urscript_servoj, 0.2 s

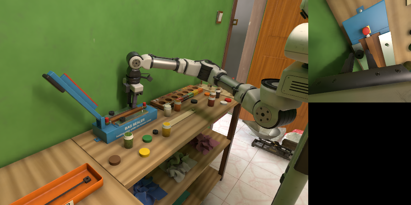R joints 24 98 -82 84 91 -96 -20, 806 185 86, 13 -1 -99, -98 16 -13, 34. Torso joints 511. Base. Camera 149 743 495, 61 -67 -42, -73 -68 4
servoj([0.4109, 1.7169, -1.4315, 1.4747, 1.5821, -1.6710, -0.3441])
rq_move(176)
set_torso([0.511])
set_base([0.000, 0.000, 0.0000])

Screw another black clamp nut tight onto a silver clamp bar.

servoj([0.4111, 1.7169, -1.4312, 1.4748, 1.5822, -1.6711, -0.3428])
rq_move(199)
